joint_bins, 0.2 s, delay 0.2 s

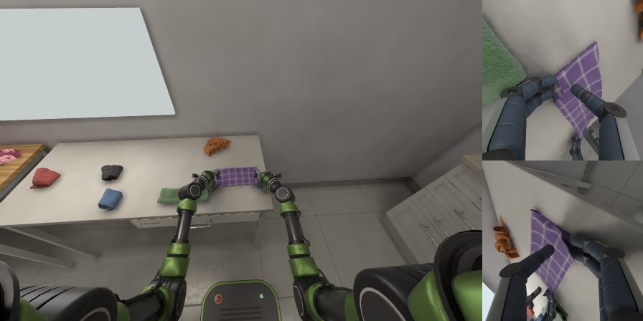R joints -1 0 95 61 -30 118, 637 -121 830, 57 30 -76, -68 -36 -64, 24, tips 0 -21 145, 12 20 147, -12 20 146. L joints -4 3 97 41 -37 137, 636 108 832, 46 -25 -85, 75 -41 53, 25, tips 0 22 145, 12 -20 147, -12 -20 146. Torso joints 597. Base. Head -3 49. Camera 111 -4 1600, 66 -3 -75, -5 -100 0

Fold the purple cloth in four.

126 132 132 93 116 162 48 128 128 128 128 128 128 128 128 128 126 132 130 108 115 146 49 128 128 128 128 128 128 128 128 128 128 128 128 128 128 128
